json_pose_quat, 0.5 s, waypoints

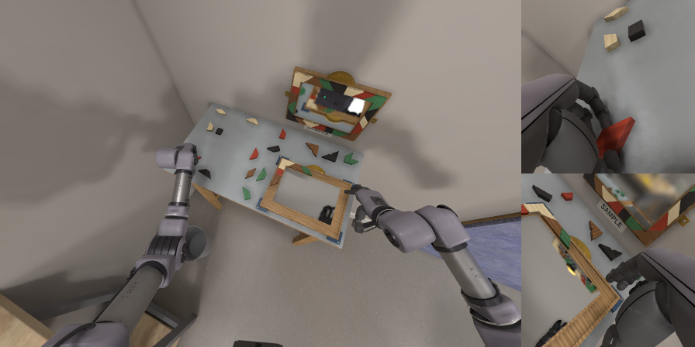R 396 -305 140, 0 0 -100, 100 0 0, 96, tips 15 -12 123, 26 105 124, 5 106 125, -16 106 122, -40 102 103. L 622 355 1, 0 0 -100, -99 -15 0, 13, tips 15 -26 108, 22 -63 109, 5 -44 72, -11 -41 64, -27 -37 58. Base. Head 4 65. Camera 220 4 759, 42 3 -91, 7 -100 0
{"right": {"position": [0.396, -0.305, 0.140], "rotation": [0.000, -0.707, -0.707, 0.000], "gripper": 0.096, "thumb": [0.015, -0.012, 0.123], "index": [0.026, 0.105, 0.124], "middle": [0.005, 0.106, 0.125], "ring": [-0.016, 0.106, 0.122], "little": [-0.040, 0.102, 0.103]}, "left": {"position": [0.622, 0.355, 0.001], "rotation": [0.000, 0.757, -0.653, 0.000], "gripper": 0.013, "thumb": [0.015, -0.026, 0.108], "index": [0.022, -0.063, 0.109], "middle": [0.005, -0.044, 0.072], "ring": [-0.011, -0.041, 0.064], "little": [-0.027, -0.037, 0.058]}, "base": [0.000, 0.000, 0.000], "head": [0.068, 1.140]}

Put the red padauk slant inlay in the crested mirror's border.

{"left": {"position": [0.619, 0.350, 0.021], "rotation": [0.001, 0.755, -0.656, -0.002], "gripper": 0.000, "thumb": [0.017, -0.037, 0.104], "index": [0.021, -0.051, 0.104], "middle": [0.005, -0.044, 0.067], "ring": [-0.011, -0.041, 0.059], "little": [-0.027, -0.037, 0.054]}}
